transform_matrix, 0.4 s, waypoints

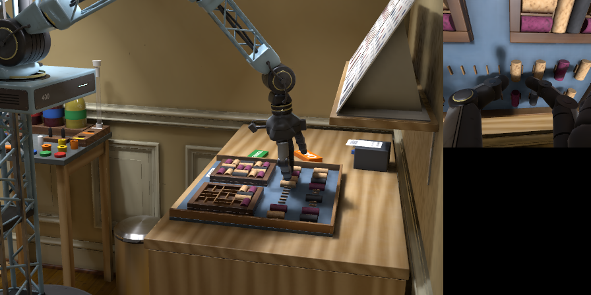R 835 174 66, 13 9 -99, -6 99 8, 28, tips 0 -27 176, 30 124 157, 0 24 178, -30 124 157. Camera 1170 -1504 616, -30 91 -27, 95 31 1
matrix: -0.990 -0.060 0.129 0.835 -0.048 0.995 0.090 0.174 -0.133 0.083 -0.988 0.066; gripper: 0.028; thumb: 0.000 -0.027 0.176; index: 0.030 0.124 0.157; middle: 0.000 0.024 0.178; ring: -0.030 0.124 0.157

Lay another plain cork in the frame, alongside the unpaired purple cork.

matrix: -0.988 -0.080 0.134 0.834 -0.067 0.993 0.096 0.176 -0.141 0.086 -0.986 0.038; index: 0.030 0.125 0.157
